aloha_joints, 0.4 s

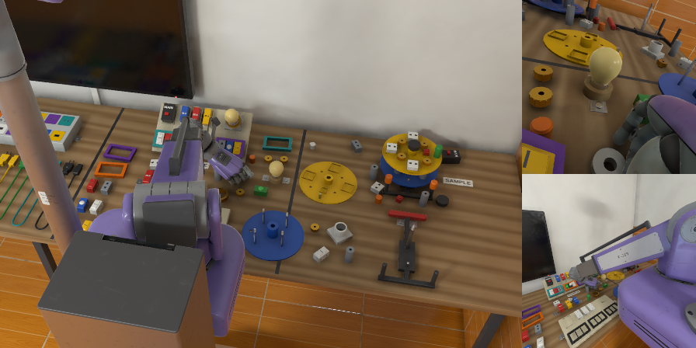R joints -15 63 132 -41 -81 151, 600 2 0, 30 -17 -94, -43 -90 3, 23, tips 16 19 106, 17 77 105, 6 36 87, -8 31 79, -18 33 70. Torso joints 702. Base. Camera -623 -305 1312, 68 13 -72, 19 -98 0
[-0.265, 1.093, 0.132, -0.720, -1.410, 2.638, 0.25, 0.016, 0.019, 0.106, 0.017, 0.077, 0.105, 0.006, 0.036, 0.087, -0.008, 0.031, 0.079, -0.018, 0.033, 0.070, 0.702, 0.000, 0.000, 0.000]

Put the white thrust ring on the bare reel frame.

[-0.266, 1.087, 0.133, -0.719, -1.405, 2.641, 0.24, 0.016, 0.020, 0.105, 0.017, 0.075, 0.105, 0.006, 0.036, 0.087, -0.009, 0.031, 0.078, -0.018, 0.032, 0.070, 0.702, 0.000, 0.000, 0.000]
